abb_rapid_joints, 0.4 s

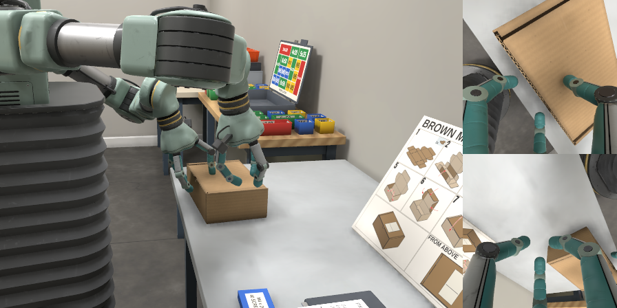R joints 93 55 -102 121 98 -86 -9, 474 -245 153, 25 6 -97, -24 97 -1, 33, tips 0 -25 146, 21 12 145, -21 12 145. L joints 52 15 -74 118 88 -137 -48, 432 4 71, 36 -3 -93, 93 -9 36, 76, tips 0 47 147, 39 -22 146, -39 -23 147. Torso joints 364. Base. Camera 103 -1077 478, 35 89 -29, 93 -36 2
T_ROB_R: MoveAbsJ [92.5,54.6,-102.3,121.5,97.6,-85.6,-8.9], vmax, fine, tool0;
T_ROB_R: g_MoveTo 32.7;
T_ROB_R: Set_thumb [0.0,-25.2,146.2];
T_ROB_R: Set_index [20.8,11.8,145.4];
T_ROB_R: Set_middle [-20.7,12.0,145.4];
T_ROB_L: MoveAbsJ [52.4,14.8,-74.5,118.4,87.9,-136.8,-47.8], vmax, fine, tool0;
T_ROB_L: g_MoveTo 76.0;
T_ROB_L: Set_thumb [0.0,47.3,146.7];
T_ROB_L: Set_index [39.1,-22.5,146.2];
T_ROB_L: Set_middle [-39.4,-23.0,146.6];
Set_torso [363.8];
Set_base [0.0,0.0,0.0];

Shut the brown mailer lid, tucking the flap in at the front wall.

T_ROB_R: MoveAbsJ [96.9,54.8,-105.6,121.1,100.1,-88.0,11.5], vmax, fine, tool0;
T_ROB_R: g_MoveTo 36.8;
T_ROB_R: Set_thumb [0.0,-25.8,146.5];
T_ROB_R: Set_index [23.4,13.1,146.5];
T_ROB_R: Set_middle [-23.3,13.0,146.5];
T_ROB_L: MoveAbsJ [62.6,15.7,-72.4,116.0,105.4,-138.1,-45.4], vmax, fine, tool0;
T_ROB_L: g_MoveTo 74.7;
T_ROB_L: Set_thumb [0.0,45.2,146.8];
T_ROB_L: Set_index [39.5,-22.9,146.3];
T_ROB_L: Set_middle [-40.0,-23.2,146.6];
Set_base [0.0,-0.1,0.0];
